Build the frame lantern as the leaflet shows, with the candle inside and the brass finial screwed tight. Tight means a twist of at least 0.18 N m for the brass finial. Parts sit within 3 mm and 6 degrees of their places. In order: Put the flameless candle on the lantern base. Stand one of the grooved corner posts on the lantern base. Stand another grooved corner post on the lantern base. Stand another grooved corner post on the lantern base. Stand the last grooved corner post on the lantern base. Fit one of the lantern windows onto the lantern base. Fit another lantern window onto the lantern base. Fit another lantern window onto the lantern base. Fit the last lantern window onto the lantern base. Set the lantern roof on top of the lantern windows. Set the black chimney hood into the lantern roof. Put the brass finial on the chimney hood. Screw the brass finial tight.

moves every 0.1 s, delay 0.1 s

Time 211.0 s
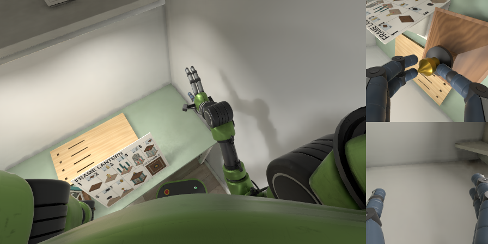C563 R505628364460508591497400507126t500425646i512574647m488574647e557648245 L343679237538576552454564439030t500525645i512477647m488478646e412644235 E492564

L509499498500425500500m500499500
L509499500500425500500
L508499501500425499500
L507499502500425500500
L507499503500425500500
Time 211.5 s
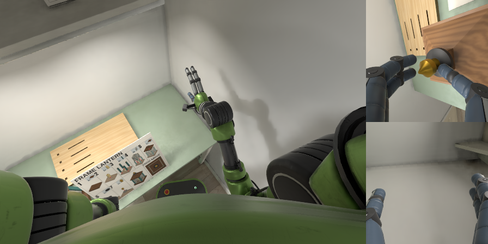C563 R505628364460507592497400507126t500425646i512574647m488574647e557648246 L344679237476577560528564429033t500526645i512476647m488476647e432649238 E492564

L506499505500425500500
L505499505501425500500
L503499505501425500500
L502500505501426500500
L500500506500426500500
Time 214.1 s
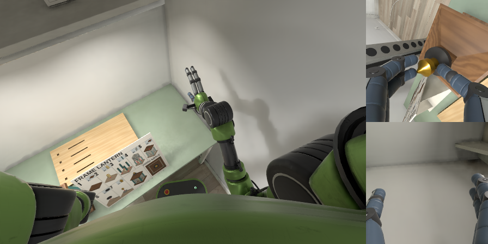C563 R505628364460508591497400507126t500425646i512574647m488574647e557648245 L342680239553577464436564543027t500523646i512479647m488478647e408643244 E492564

Lt500494500i500506500m500505500
Lt500500499i500501500m500505500
Lt500491496i500506497m500505498
Lt500482492i500513494m500511495
L501499500501501500500t500475488i500518492m500517492
L502499501501510500500t500476489i500517493m500516493
L503499502500523500500m500516494
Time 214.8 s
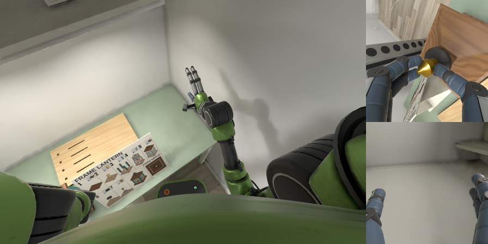C563 R505628364460508591497400507126t500425646i512574647m488574647e557648245 L342680239553576464437564543017t500518645i512484646m488483646e408643244 E492564

L505499502500541500500
L507499503500556500500
L509499503501567500500
L509499502501572500500
L509499500501573500500
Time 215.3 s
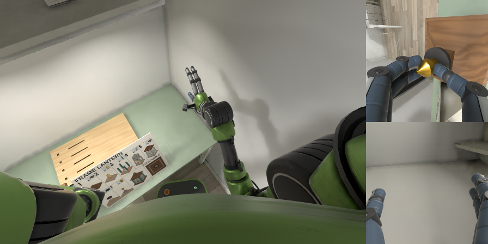C563 R505628364460508592497400507126t500425646i512574647m488574647e557648245 L343680240528576441468565569017t500518645i512484646m488483646e416645245 E492564

L509499498501574500500
L509499497501574500500
L508499496501574500500
L507499495500574500500
L506499494500574500500
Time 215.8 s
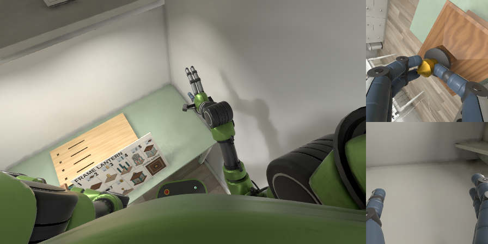C563 R505628364460508592497400507126t500425646i512574647m488574647e557648245 L344680239465577446541564565017t500518645i512484646m488483646e438649242 E492564

L505499493500574500500
L504500493500574500500
L502500493500574500500
L500500493500574500500
L499499492499575500500
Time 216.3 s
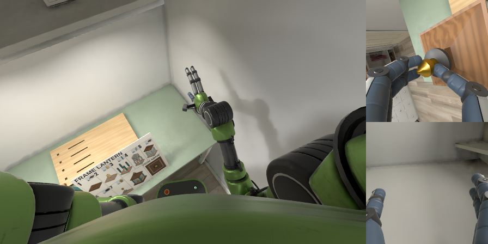C563 R504628364460507591497400507126t500425646i512574647m488574647e556648245 L344680238435576501576565501017t500518645i512484646m488483646e450649241 E492564

L497499493499575500500
L496499493499575500500
L495499494499574500500
L495499495499574500500
L494499497499574500500
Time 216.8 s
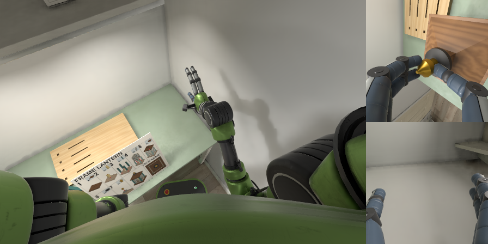C563 R505628364460507591497400507126t500425646i512574647m488574647e557648245 L344680237466576555540565436017t500518645i512484646m488483646e436649239 E492564

L494499499500574500500
L494499500500574500500
L494499502500575501500
L495499503500573501500
L496499504500565501500
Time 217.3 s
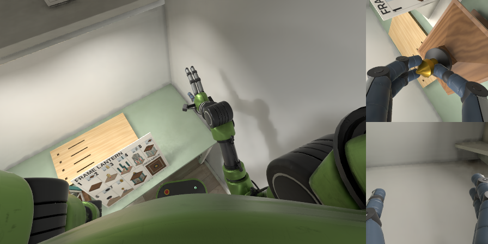C563 R505628364460507591497400507126t500425646i512574647m488574647e557648246 L343680237529576559467565432017t500518645i512484646m488483646e415645235 E492564

L498499504499552501500
L499499502500534501500
L500499501500518501500
hold
hold
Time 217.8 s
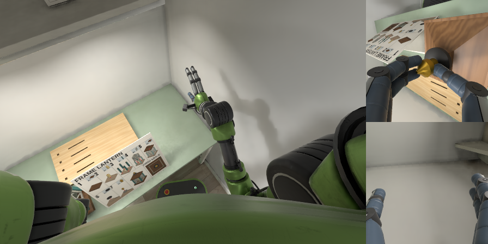C563 R505628364460508591497400507126t500425646i512574647m488574647e557648245 L342680238559576528432565467017t500518645i512484646m488483646e406642237 E492564

L501499499500501501500
hold
hold
L502498499500499500500t500482493i500514495m500514495
L502498499500497500500t500493497i500505498m500505498
L502498499500491500500t500501500i500499500m500499500
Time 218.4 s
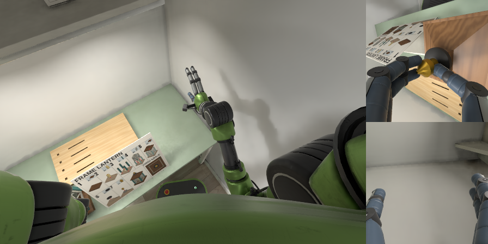C563 R505628364460508591497400507126t500425646i512574647m488574647e557648245 L342680238559576527431565468017t500518645i512484646m488483646e406642237 E492564

L502498498500483501500t500502500i500498500m500498500
L504498496500465501500t500502500i500497500m500497500
L506498495500447500500t500503500i500496500m500496500
L508499494500434500500t500504500i500494500m500495500
L508498495500428500500t500505500
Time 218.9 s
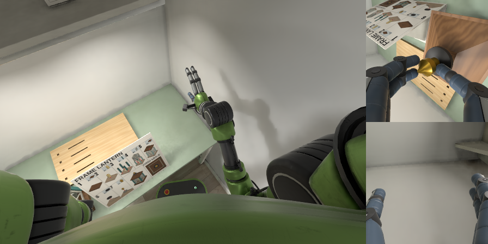C563 R505628364460508591497400507126t500425646i512574647m488574647e557648245 L343680237543576548449565443026t500523645i512480646m488479646e410643235 E492564

L509499496500426500500t500503500
L508499498500425499500
L509499500500425499500
L508499501500425499500
L508500502500425500500
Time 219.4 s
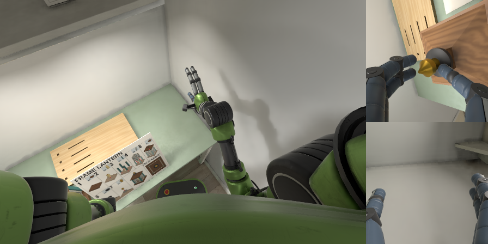C563 R505628364460507592497400507126t500425646i512574647m488574647e557648246 L344679237483577562521564426033t500526645i512476646m488476646e428648237 E492564

L507500504500425500500
L506499505500425500500
L505499505500425500500t500500501
L503499505501425500500
L502500505501426500500t500499500
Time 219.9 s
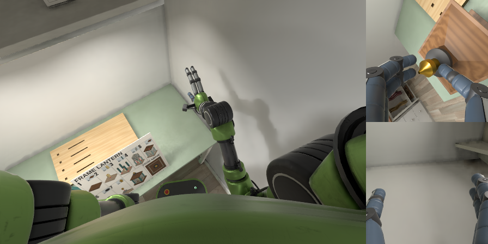C563 R504628364460507592497400507126t500425646i512574647m488574647e556648245 L344679238438577517574564479033t500526646i512476646m488476646e447649241 E492564

L500500506501426500500
L499500506500426500500
L498500506500425500500
L497500505500425500500
L496499504501425500500
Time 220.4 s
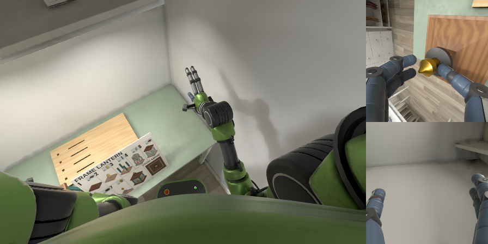C563 R504628364460508591497400507126t500425646i512574647m488574647e556648245 L344679239452577457557564551032t500525645i512476646m488476646e444649241 E492564

L495499503501425500500t500501500
L494499502500424500500
L493499500500424500500
L493499498500424500500
L494500497500426501500
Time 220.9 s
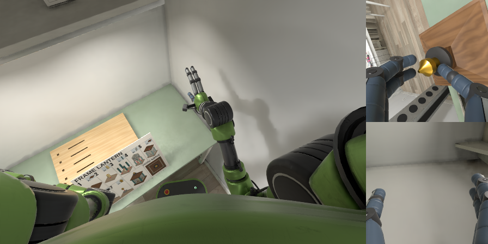C563 R505628364460508591497400507126t500425646i512574647m488574647e557648245 L343679240512576437486565575032t500525645i512476646m488476646e423647245 E492564

L495500496500435501500
L497500496500447501500
L499500497500465500500
hold
Lt500502501
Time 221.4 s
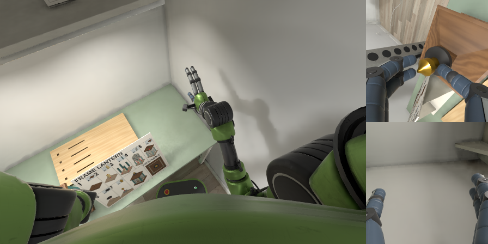C563 R505628364460508591497400507126t500425646i512574647m488574647e557648245 L342680239553576463438565545031t500525645i512476646m488476646e408643244 E492564

hold
hold
hold
Lt500496500i500504500m500504500
Lt500495500
Lt500495500i500504500
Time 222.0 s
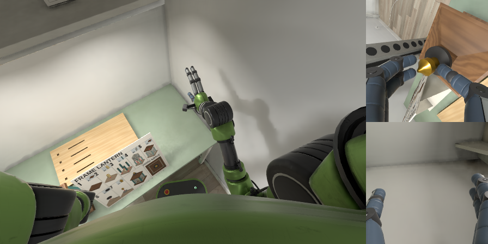C563 R505628364460508591497400507126t500425646i512574647m488574647e557648245 L342680239554576464437565542030t500524645i512477646m488477646e407643244 E492564

Lt500495500i500504500m500504500
Lt500501500i500504501m500504501
Lt500501500i500504501m500504501
Li500499500m500505500
Lt500494499i500503499m500503499
Lt500483494i500511496m500510496
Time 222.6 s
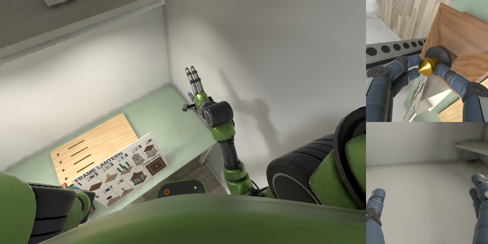C563 R505628364460508591497400507126t500425646i512574647m488574647e557648245 L342680239554576464437565543022t500521646i512482647m488483647e407643244 E492564

Lt500478491i500516494m500514494
L502499499500505501500t500480491m500515494
L503499500500516501500t500480491i500517494m500516494
L504499501500532501500
L506499503501551500500t500479490i500517493
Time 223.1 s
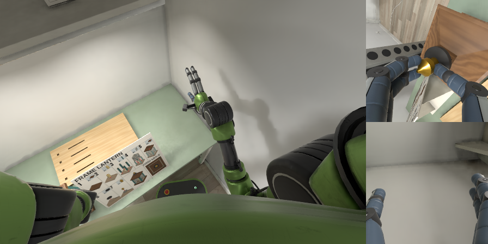C563 R505628364460508591497400507126t500425646i512574647m488574647e557648245 L342680239550576460440565548017t500518645i512483646m488484646e409643244 E492564

L507500503501564500500t500476489i500519492m500518492
L509500503501572500500t500474487i500521491m500520491
L509500501501575500500t500473486i500522490m500521490
L509499499500576500500m500521491
L509499497500577500500
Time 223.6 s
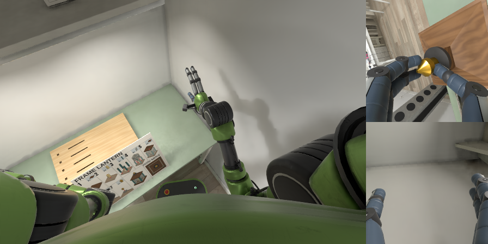C563 R505628364460508592497400507126t500425646i512574647m488574647e557648245 L343680240501577436499564577017t500518645i512484646m488485646e423647245 E492564

L508499496500577500500
L507499495501576500500
L506499494501575499500
L505500494500574499500
L504500493500574500500
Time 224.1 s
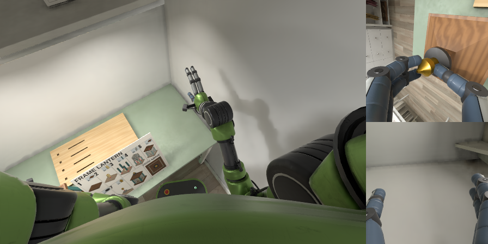C563 R504628364460507591497400507126t500425646i512574647m488574647e556648245 L344680239445577467565564540017t500518645i512484646m488485646e444649240 E492564

L503500493500574500500
L501499493500574500500
L500499493499574500500
L498499493499574500500
L497499493499574500500
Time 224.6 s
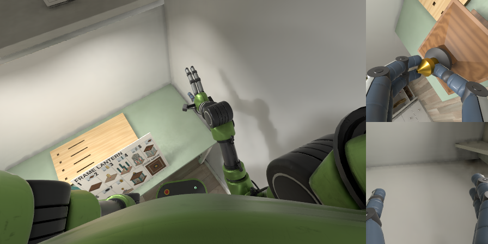C563 R504628364460507591497400507126t500425646i512574647m488574647e556648245 L344680238442576529569565467017t500518645i512484646m488485646e448649242 E492564

L496500494499571499500
L496499495499566500500
L496499496499560500500
L496499498499554500500
L497499499499548500500
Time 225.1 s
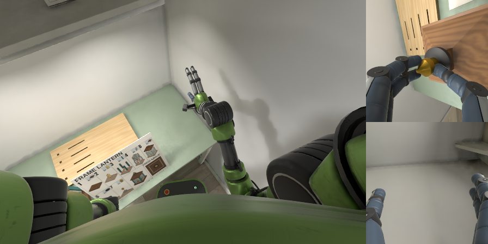C563 R505628364460507591497400507126t500425646i512574647m488574647e557648246 L343680237487576563516565426017t500518645i512484646m488485646e430649238 E492564

L497499500499545500500
L497499500500542500500
L497499500500540501500
L498499501500536501500
L498499501499531501500
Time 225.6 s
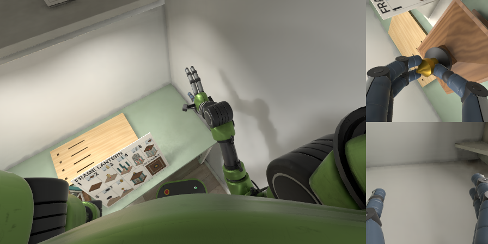C563 R505628364460508591497400507126t500425646i512574647m488574647e557648245 L343680237525576560472565430016t500518645i512484646m488485646e417646235 E492564

L499499501499521501500
hold
hold
Li500523490m500519493
hold
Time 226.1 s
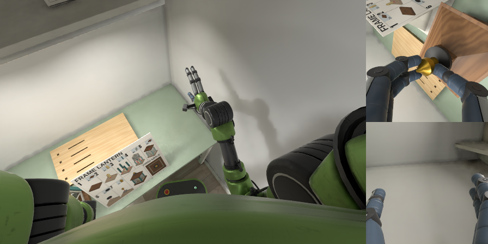C563 R505628364460508591497400507126t500425646i512574647m488574647e557648245 L342680237537576553457565437016t500518645i512483646m488486645e412644235 E492564

hold
Lt500481491i500517493m500513495
L501498499t500494498i500505498m500504499
Lt500501500i500499500m500499500
L501497498t500502500i500498500m500498500
L501496498t500503500i500497500m500497500
L500495497t500504500i500495500m500495500
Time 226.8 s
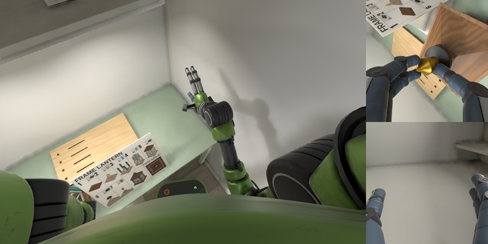C563 R505628364460508591497400507126t500425646i512574647m488574647e557648245 L342680237537576553456564437021t500521645i512481647m488484645e412644235 E492564

L500493497t500513500i500487500m500485501
L500490497t500520500i500481500m500478501
L501483497499500502500t500518500i500482500m500479501
L504475498496500505500
L515465499487500512500
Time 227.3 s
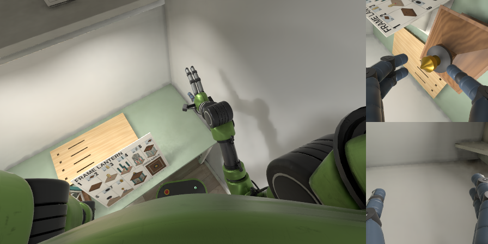C563 R505628364460508591497400507126t500425646i512574647m488574647e557648245 L342676236536577552455564437063t500541645i512461647m488461647e411644235 E492564

L528459502477500519500
L541456505469500523500
L549457507467500524500i500499500
L545464507470500520500
L536473505477500515500
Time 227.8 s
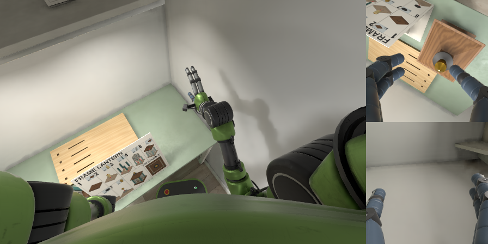C563 R505628364460507592497400507126t500425646i512574647m488574647e557648245 L353661237514596522444526422069t500544645i512458647m488458647e426648240 E492564

L522484502486500508500
hold
L504498499
L501500499499500500500
hold
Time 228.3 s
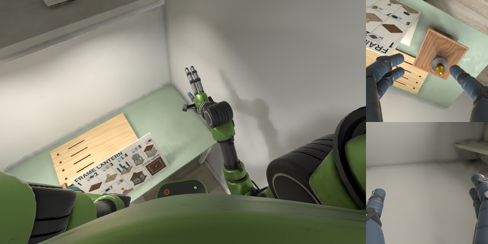C563 R505628364460508591497400507126t500425646i512574647m488574647e557648245 L360656238504600506442507419069t500544645i512457647m488458647e437649241 E492564

hold
L502499499
hold
hold
hold
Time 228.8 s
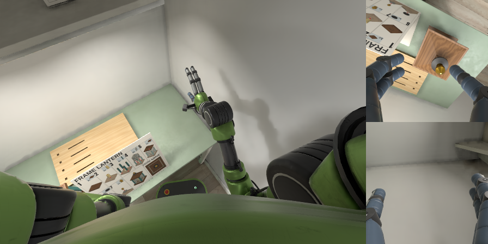C563 R504628364460508591497400507126t500425646i512574647m488574647e556648245 L360656238504600506442507419069t500544645i512457647m488458647e438649241 E492564

hold
hold
hold
hold
hold
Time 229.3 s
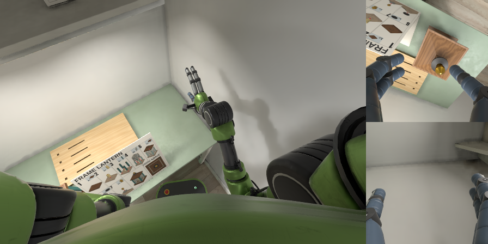C563 R505628364460508591497400507126t500425646i512574647m488574647e557648245 L360656238504600506442507419069t500544645i512457647m488458647e438649241 E492564

done
